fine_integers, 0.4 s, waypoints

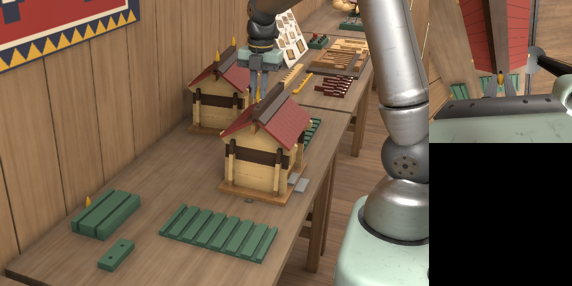R 438 -238 323, -1 0 -100, -100 1 1, 15. Base. Camera 74 950 787, 34 -83 -45, -92 -39 1
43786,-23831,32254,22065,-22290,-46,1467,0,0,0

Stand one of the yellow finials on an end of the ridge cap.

43784,-23831,32054,22063,-22302,-29,0,1,-27,0
